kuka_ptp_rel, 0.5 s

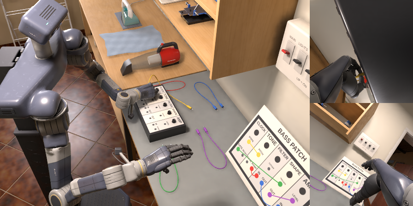R joints 76 32 -45 109 80 -58 -37, 520 -298 1132, 67 32 -67, 61 28 74, 96, tips 15 -12 123, 21 106 124, 4 106 125, -13 107 122, -28 104 102. L joints 81 37 -128 110 -45 -100 22, 392 344 923, 1 93 -37, -100 0 -3, 0, tips 17 -36 106, 19 -56 108, 7 -45 63, -10 -43 56, -22 -42 51. Torso joints 626. Base. Camera 489 -1014 2053, -4 74 -67, 100 2 -3

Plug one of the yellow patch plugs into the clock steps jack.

R: PTP_REL {A1 0.03, A2 -0.07, A3 -0.02, A4 0.06, A5 -0.02, A6 -0.02, A7 -0.02}
L: PTP_REL {A1 0.08, A2 0.02, A3 -0.09, A4 -0.01, A5 -0.01, A6 0.03, A7 0.07}
L: GRIP(3.8)
L: SET_thumb({thumb_x -4.2, thumb_y 25.6, thumb_z 15.3})
L: SET_index({index_x -4.7, index_y -25.3, index_z 16.5})
